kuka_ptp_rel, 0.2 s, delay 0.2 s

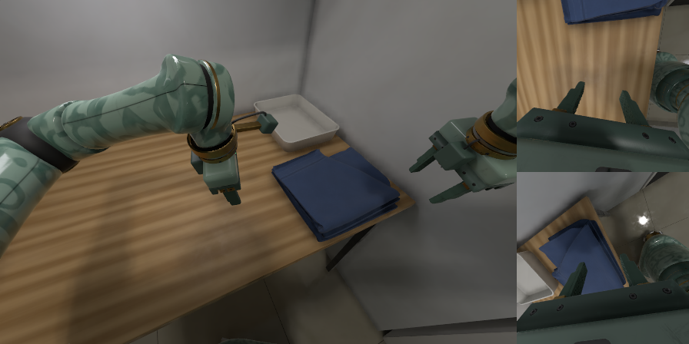R joints 120 67 -96 122 -122 107 -84, 472 -301 968, 19 1 -98, -95 -25 -18, 61. L joints 93 31 -68 126 130 -133 65, 431 90 956, 20 -7 -98, -95 -27 -17, 64. Torso joints 227. Base. Head 7 47. Camera 195 9 1259, 67 8 -74, 12 -99 0

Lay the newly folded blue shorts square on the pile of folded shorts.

R: PTP_REL {A1 -1.82, A2 0.27, A3 -0.56, A4 -0.79, A5 -0.90, A6 -3.00, A7 -1.31}
R: GRIP(57.8)
L: PTP_REL {A1 -0.75, A2 -5.38, A3 -1.51, A4 -2.19, A5 -3.06, A6 -0.50, A7 4.21}
L: GRIP(57.3)
